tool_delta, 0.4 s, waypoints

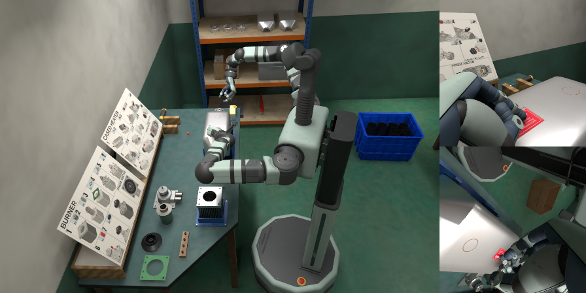R -54 992 1443, -73 57 -37, 65 42 -63, 11, tips 13 22 105, 13 56 105, 6 36 63, -8 34 56. L -94 1072 1284, 13 61 78, 91 23 -33, 0, tips 18 -37 68, 14 -43 105, 5 -37 62, -8 -34 55. Base. Camera 2060, -5 68 73, 100 7 0

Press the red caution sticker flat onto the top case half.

R500501500500500500499t500500500i500499500m500500499r500500500 L491504501500501499500t500500500i500503499m500500500r500500500 B500500500
